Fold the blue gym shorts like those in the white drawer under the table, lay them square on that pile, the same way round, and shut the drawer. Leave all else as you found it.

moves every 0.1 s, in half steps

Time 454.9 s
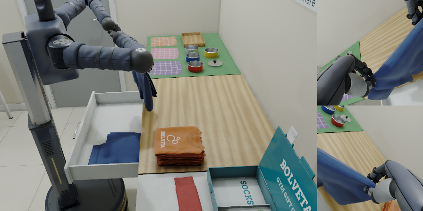C533 R468658577506600500591495540004t517540623i522560625m504559625r487555623l472555609e469607491 L447658623504600501401504484002t518457622i519438626m504441625r487445622l472444609e378586686

B443498517
B445498516
R507502499 B451498514
B461498511
B474498508
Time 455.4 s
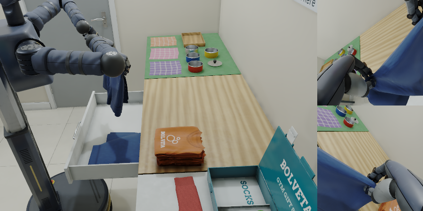C533 R439657569507600500590494544004t517540623i522560625m504559625r487555623l472555609e447607484 L417657615505600501402505480002t518457622i519438626m504441625r487445622l472444609e347586675

Ri498481492 B488498503
B493498492
B487498477
L505500498500502500500 B476499460
R493494487 L492494489 B466500446
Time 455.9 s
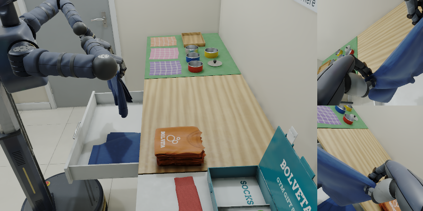C533 R435659562506600499592495540004t517540623i521560625m504559625r487555623l472555609e436607475 L415658609504600500401504485002t518457622i519438626m504441625r487445622l472444609e345587670

B458501435
L483492489 B453501430
R490494497 B452502427
R500500504 B453502427
L508504506 B457502431
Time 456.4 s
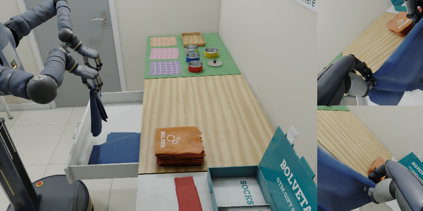C533 R410657523507600498599494516004t517540623i521560625m504559625r487555623l472555609e392607440 L402657574506600499401506510002t518456622i519438626m504441625r487446622l472444609e354587652

B462501441
B470501452
L498498504 B480500466
R503500504 B491500482
R508502506 L508504506
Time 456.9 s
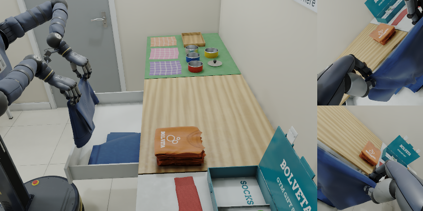C533 R393657504506600497600494501004t517541623i521560625m504559625r487555623l472555609e363607425 L393657555506600499403506525002t519456622i519438626m504441625r487446622l472444609e357587640

R510504507
L504502505
hold
hold
hold
